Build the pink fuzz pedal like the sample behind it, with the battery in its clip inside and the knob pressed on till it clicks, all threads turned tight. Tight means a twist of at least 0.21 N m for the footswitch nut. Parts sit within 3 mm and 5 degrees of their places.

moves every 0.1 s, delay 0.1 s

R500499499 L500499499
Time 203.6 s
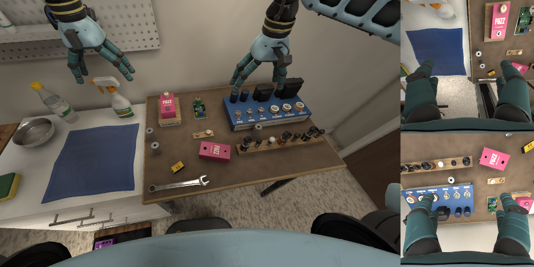C556 R541570344500600500400500491111t519434631i519566631m481566631r481434631e598527294 L433563345500600500600500509112t519566631i519434631m481434631r481566631e398520278

B501497505
B505488516
R501500499 L501500499 B511476532
B516466546
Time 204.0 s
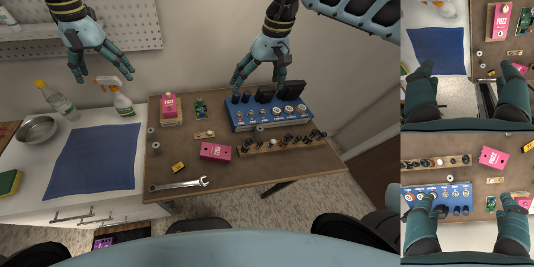C555 R541570344500600500400500491111t519434631i519566631m481566631r481434631e599527295 L434563346501600500600499509112t519566631i519434631m481434631r481566631e400520279

B520458557
B523452565
B525450569
B525451569
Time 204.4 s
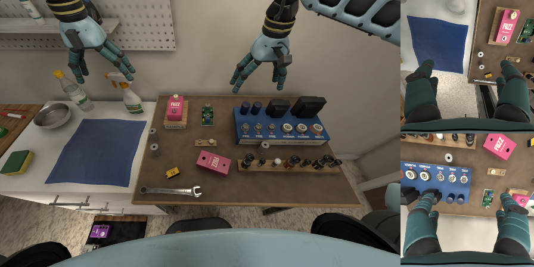C556 R541570344500600500400500491111t519434631i519566631m481566631r481434631e596527290 L433563346500600500600500509112t519566631i519434631m481434631r481566631e397520279

B523454564
B519460555
B515469543
B510479529
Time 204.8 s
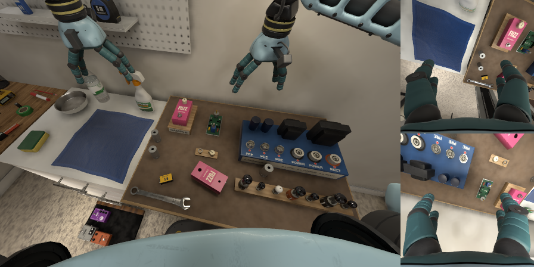C556 R541570344500600500400500491111t519434631i519566631m481566631r481434631e597527293 L433563345500600500600500509112t519566631i519434631m481434631r481566631e397520277

B504490514
hold
hold
hold
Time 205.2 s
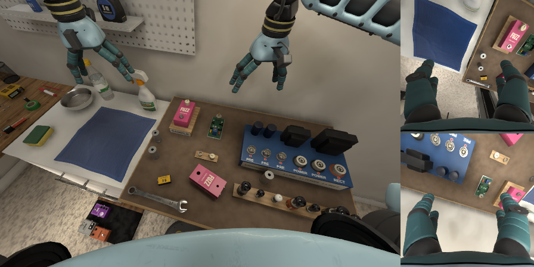C556 R541570344500600500400500491111t519434631i519566631m481566631r481434631e598527294 L433563345500600500600500509112t519566631i519434631m481434631r481566631e398520278

hold
hold
hold
hold
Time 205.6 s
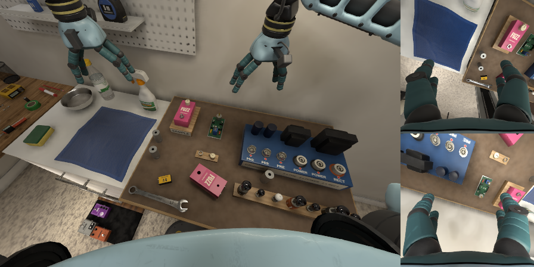C556 R541570344500600500400500491111t519434631i519566631m481566631r481434631e598527294 L433563345500600500600500509112t519566631i519434631m481434631r481566631e398520278

hold
R490512499500489500500t500509500i500491500m500491500r500509500
R480526500500477500500t500512500i500488500m500488500r500512500
R470540500500464500500t500511500i500489500m500489500r500511500
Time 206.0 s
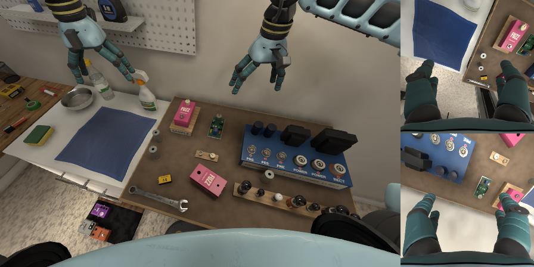C556 R537576344500600500403500475097t519444631i519557632m481557632r481443632e596528296 L433563345500600500600500509112t519566631i519434631m481434631r481566631e398520278

R464547500500457500500t500511499i500490499m500490499r500510499
R461551499501453500500t500511500i500489500m500489500r500511500
R459552499501452501500t500511500i500489500m500489500r500511500
R459552499501452501500t500512500i500489500m500489500r500512500
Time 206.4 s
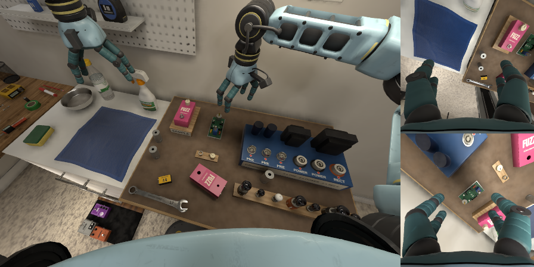C556 R525591344501600500426500433075t519455631i519546631m481546631r481454631e589535302 L433563345500600500600500509112t519566631i519434631m481434631r481566631e398520278

R460551500500454501500t500512500i500489500m500489500r500511500
R466544500500461501500t500512500i500489500m500489500r500511500
R474534499501469501500t500512500i500489500m500489500r500511500
R485520499501481501500t500505500i500488500m500488500r500512500
